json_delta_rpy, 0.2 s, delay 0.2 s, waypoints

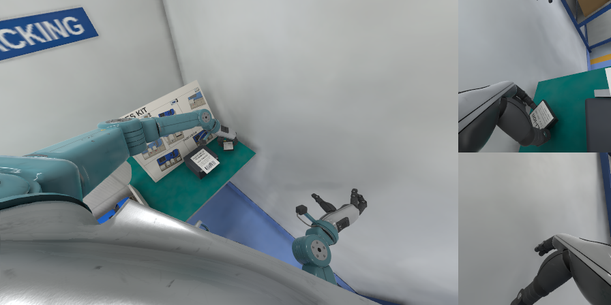R 400 -243 152, 86 -1 -50, 25 -87 43, 96, tips 15 -12 123, 21 106 124, 4 106 125. L 561 195 45, 13 2 -99, -41 91 -3, 30, tips 15 -15 124, 15 -76 125, 6 -44 66. Base. Head 20 54. Camera 107 25 651, 55 20 -81, 34 -94 0

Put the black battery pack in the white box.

{"right": {"position": {"x": -0.4, "y": -0.3, "z": 0.5}}, "left": {"position": {"x": -34.5, "y": -86.5, "z": 44.1}, "rotation": {"roll": -0.2, "pitch": 0.5, "yaw": -4.2}, "grip": 0.17, "thumb": {"thumb_x": 1.0, "thumb_y": -14.2, "thumb_z": -1.9}, "index": {"index_x": 2.4, "index_y": 14.3, "index_z": -2.9}, "middle": {"middle_x": 0.0, "middle_y": 0.0, "middle_z": -2.4}}, "base": {"forward": -0.2, "left": 0.1, "turn_left": 0.0}}
